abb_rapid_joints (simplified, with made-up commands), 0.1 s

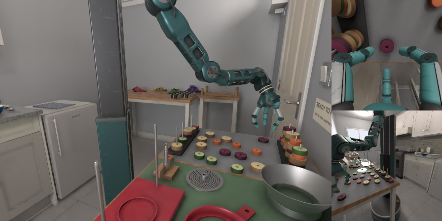R joints -7 32 61 -38 -80 -106, 579 -11 946, 0 0 -100, -43 90 0, 60, tips 0 -39 153, 33 19 153, -33 19 152. Torso joints 840. Base. Camera -14 -737 1231, 14 96 -25, 99 -15 -2
MoveAbsJ [-6.6,31.6,60.6,-38.4,-79.6,-106.3], v10, fine, tool0;
g_MoveTo 60.1;
Set_thumb [0.0,-38.5,152.9];
Set_index [33.1,19.1,152.5];
Set_middle [-33.2,19.2,152.3];
Set_torso [840.1];
Set_base [0.0,0.0,0.0];

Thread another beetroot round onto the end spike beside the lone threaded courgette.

MoveAbsJ [-6.5,31.5,58.1,-38.5,-77.2,-104.5], v100, fine, tool0;
g_MoveTo 60.2;
Set_index [33.6,19.5,151.9];
Set_middle [-33.0,19.3,152.3];
Set_base [0.1,0.0,0.0];
